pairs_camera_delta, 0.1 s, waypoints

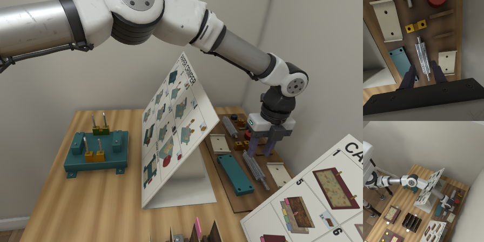R 223 89 606, -9 82 56, 98 -3 19, 40. Base. Camera 480, 7 -82 -57

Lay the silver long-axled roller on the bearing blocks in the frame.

position x=-3 y=+36 z=+24 rotation rx=+0.2 ry=-0.2 rz=-0.2 grip=+1 | base forward=+0 left=-1 turn_left=+0.0
